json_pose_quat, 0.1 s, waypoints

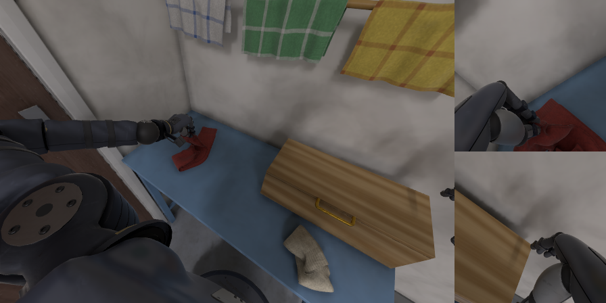R 499 -260 233, 0 0 -100, 100 0 0, 96, tips 15 -12 123, 21 106 124, 4 106 125, -13 107 122, -28 104 102. L 469 473 105, 41 5 -91, -91 -11 -41, 0, tips 14 -37 126, 21 -49 125, 4 -51 126, -13 -47 122, -28 -49 110. Base. Head 35 48. Camera 115 45 586, 55 38 -74, 57 -82 0
{"right": {"position": [0.499, -0.260, 0.233], "rotation": [0.000, -0.707, -0.707, 0.000], "gripper": 0.096, "thumb": [0.015, -0.012, 0.123], "index": [0.021, 0.106, 0.124], "middle": [0.004, 0.106, 0.125], "ring": [-0.013, 0.107, 0.122], "little": [-0.028, 0.104, 0.102]}, "left": {"position": [0.469, 0.473, 0.105], "rotation": [0.158, -0.731, 0.649, -0.139], "gripper": 0.000, "thumb": [0.014, -0.037, 0.126], "index": [0.021, -0.049, 0.125], "middle": [0.004, -0.051, 0.126], "ring": [-0.013, -0.047, 0.122], "little": [-0.028, -0.049, 0.110]}, "base": [0.000, 0.000, 0.000], "head": [0.611, 0.837]}

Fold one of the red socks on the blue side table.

{"right": {"position": [0.500, -0.260, 0.233]}, "left": {"position": [0.460, 0.472, 0.104], "rotation": [0.150, -0.737, 0.646, -0.131], "thumb": [0.018, -0.062, 0.116], "index": [0.020, -0.036, 0.119], "middle": [0.004, -0.044, 0.123], "ring": [-0.013, -0.048, 0.122], "little": [-0.028, -0.050, 0.109]}, "head": [0.608, 0.838]}
